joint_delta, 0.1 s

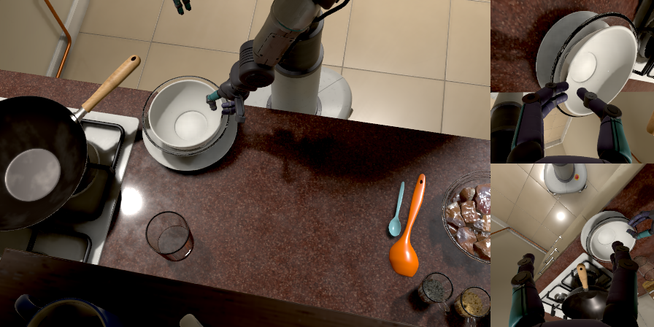R joints 141 -10 47 76 -23 -71 -38, 323 41 263, 0 0 -100, 0 100 0, 83, tips 0 -50 96, 8 49 97, -8 49 97. L joints 136 27 0 119 123 -4 4, 346 211 102, 38 -26 -89, 76 -46 46, 9, tips 0 11 96, 8 -9 94, -8 -10 95. Torso joints 415. Camera 531 677 1034, -16 -34 -93, -83 56 -6

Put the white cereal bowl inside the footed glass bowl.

L501501501500500502500501t500500500i500499501m500499501
